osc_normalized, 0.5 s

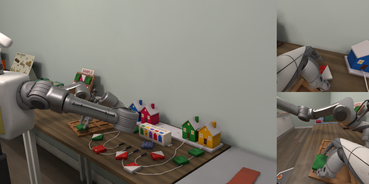R 439 -158 54, -48 34 -81, 61 79 -3, 33, tips 13 17 134, 16 84 136, 7 48 68, -11 47 60. L 703 -188 43, 5 -63 -77, -99 -13 4, 51, tips 11 -5 134, 16 -97 136, 6 -47 81, -11 -43 72. Base. Camera -885 -1223 745, 85 44 -29, 45 -89 -5

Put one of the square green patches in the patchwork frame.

[0.006, 0.008, -0.032, -0.006, -0.002, 0.007, 0.66, -0.006, -0.005, 0.000, 0.000, 0.000, 0.000, 0.000, 0.000, 0.000, 0.000, 0.000, 0.000, 0.000, 0.000, 0.000, 0.000, 0.000, 0.000, 0.01, 0.000, 0.000, 0.000, 0.000, 0.000, 0.000, 0.000, 0.000, 0.000, 0.000, 0.000, 0.000, 0.000, 0.000, 0.000]
